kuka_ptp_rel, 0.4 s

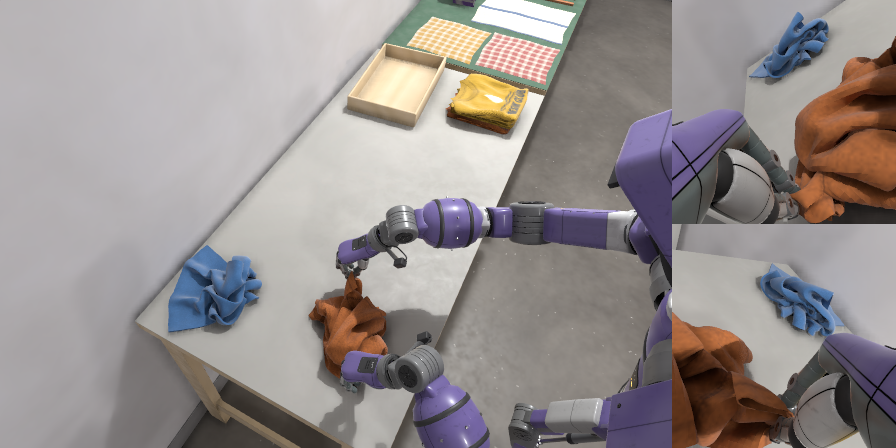R joints 67 21 -48 66 41 -54 8, 637 -104 67, 3 1 -100, 92 40 3, 0, tips 14 41 124, 22 52 126, 5 51 125, -12 47 122. L joints 37 20 -29 107 2 -79 38, 511 136 67, 6 1 -100, -99 -9 -6, 0, tips 14 -41 124, 22 -53 127, 5 -45 123, -13 -47 122. Torso joints 482. Base. Camera 384 504 1091, 27 -56 -78, -90 -43 0

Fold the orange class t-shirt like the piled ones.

R: PTP_REL {A1 -1.26, A2 4.47, A3 2.19, A4 6.36, A5 -0.29, A6 -1.47, A7 2.48}
L: PTP_REL {A1 2.02, A2 2.80, A3 2.27, A4 0.79, A5 5.51, A6 0.62, A7 -4.12}
